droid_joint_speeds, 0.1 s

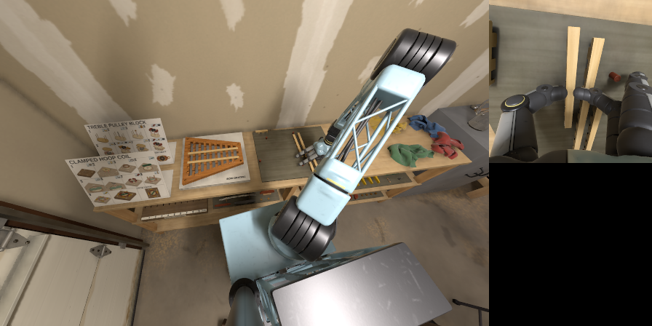R joints 53 50 5 110 3 25 -135, 462 -425 28, 1 12 -99, 13 98 12, 9, tips 0 -18 158, 30 110 169, 0 15 160, -30 112 167. Torso joints 652. Base. Head -16 57. Camera 7 184 929, 52 -15 -84, -27 -96 0

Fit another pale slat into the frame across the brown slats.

[-0.02, -0.14, -0.03, 0.05, 0.06, 0.09, -0.04, 1.00, 0.000, 0.000, 0.000, 0.000, 0.000, 0.000, 0.000, 0.000, 0.000, 0.000, 0.000, 0.000, -0.002, 0.000, 0.000, 0.00, 0.00, 0.00]
